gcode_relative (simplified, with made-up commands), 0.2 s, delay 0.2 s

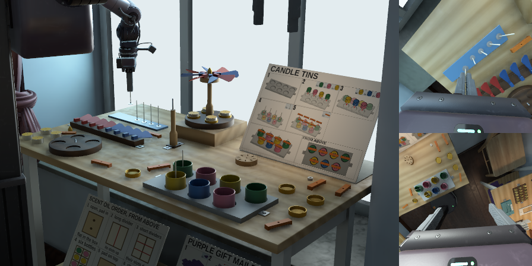R 393 -470 495, 0 0 -100, 0 -100 0, 110. L 483 553 127, 0 0 -100, -44 -90 0, 3. Base. Camera -346 -1497 665, 46 83 -31, 88 -48 0

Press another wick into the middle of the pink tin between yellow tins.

T2 G91 G1 X4.7 Y-31.3 Z17.5 A-0.3 B0.0 C-0.9 S0.0
